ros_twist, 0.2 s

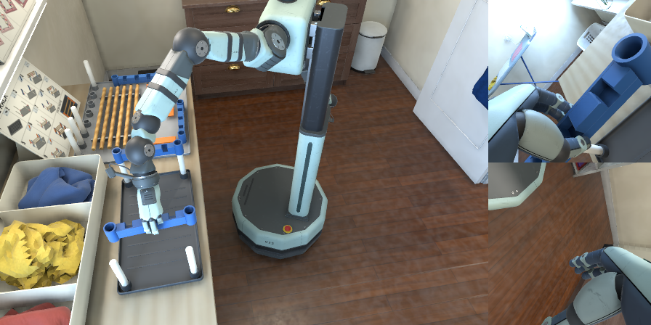R -97 -347 558, -15 -52 -84, 96 12 -25, 81, tips 13 -10 103, 18 89 104, 3 90 105, -11 90 102. L 237 779 1051, 1 0 -100, 50 -86 0, 18, tips 12 -23 104, 20 -53 105, 4 -53 105, -8 -37 47. Base. Camera -133 1213 1854, 18 -65 -74, -96 -26 0

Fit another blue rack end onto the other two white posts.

right_twist: {linear: {x: 0.000, y: 0.000, z: 0.000}, angular: {x: 0.00, y: 0.00, z: 0.00}}
right_gripper: {position: 0.081}
right_thumb: {thumb_x: 0.000, thumb_y: 0.000, thumb_z: 0.000}
right_index: {index_x: 0.000, index_y: 0.000, index_z: 0.000}
right_middle: {middle_x: 0.000, middle_y: 0.000, middle_z: 0.000}
right_ring: {ring_x: 0.000, ring_y: 0.000, ring_z: 0.000}
left_twist: {linear: {x: -0.009, y: 0.083, z: -0.058}, angular: {x: 0.00, y: 0.00, z: -0.12}}
left_gripper: {position: 0.003}
left_thumb: {thumb_x: 0.000, thumb_y: 0.000, thumb_z: 0.000}
left_index: {index_x: 0.000, index_y: 0.000, index_z: 0.000}
left_middle: {middle_x: 0.000, middle_y: 0.000, middle_z: 0.000}
left_ring: {ring_x: 0.000, ring_y: 0.000, ring_z: 0.000}
cmd_vel: {linear: {x: 0.000, y: 0.000}, angular: {z: 0.00}}
